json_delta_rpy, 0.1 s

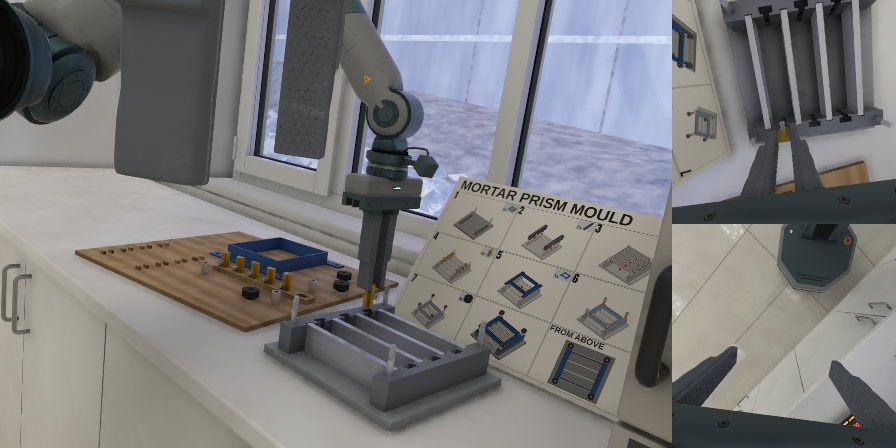R 496 -164 347, 0 0 -100, 0 100 0, 128. L 467 520 104, 0 0 -100, -57 -82 0, 17. Base. Camera 575 -384 361, -19 96 -19, 97 21 13

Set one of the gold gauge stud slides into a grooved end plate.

{"left": {"position": {"x": -0.1, "y": 0.4, "z": -2.3}, "grip": 0.00}}
